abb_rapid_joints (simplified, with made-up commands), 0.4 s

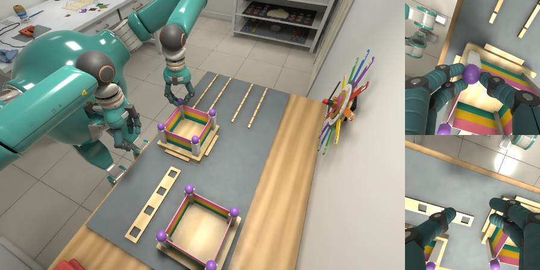R joints 135 65 -71 120 116 -95 -29, 393 -98 172, 0 0 -100, -44 90 0, 44, tips 0 -31 145, 12 30 147, -12 30 147. L joints 147 75 -96 126 -64 80 102, 396 143 129, -1 -1 -100, 90 43 -2, 15, tips 0 17 146, 12 -18 147, -12 -13 147. Torso joints 344. Camera 774 -295 651, -34 51 -79, 85 52 -3
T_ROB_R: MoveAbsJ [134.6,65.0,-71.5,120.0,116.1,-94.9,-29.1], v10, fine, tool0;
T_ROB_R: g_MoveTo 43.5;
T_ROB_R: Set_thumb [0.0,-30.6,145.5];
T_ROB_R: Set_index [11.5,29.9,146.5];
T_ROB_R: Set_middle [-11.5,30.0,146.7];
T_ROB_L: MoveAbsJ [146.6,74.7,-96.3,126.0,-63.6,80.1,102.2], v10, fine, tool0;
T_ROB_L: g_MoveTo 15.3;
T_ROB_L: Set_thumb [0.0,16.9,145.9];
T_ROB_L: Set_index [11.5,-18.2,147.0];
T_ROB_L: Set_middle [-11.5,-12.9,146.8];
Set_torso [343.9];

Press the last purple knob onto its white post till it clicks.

T_ROB_R: Set_thumb [0.0,-30.7,145.4];
T_ROB_R: Set_index [11.5,30.1,146.5];
T_ROB_R: Set_middle [-11.5,30.5,146.6];
T_ROB_L: MoveAbsJ [146.5,74.7,-96.4,126.0,-63.7,80.0,102.3], v10, fine, tool0;
T_ROB_L: g_MoveTo 28.2;
T_ROB_L: Set_thumb [0.0,25.7,146.0];
T_ROB_L: Set_index [11.5,-27.0,147.1];
T_ROB_L: Set_middle [-11.5,-23.7,146.8];
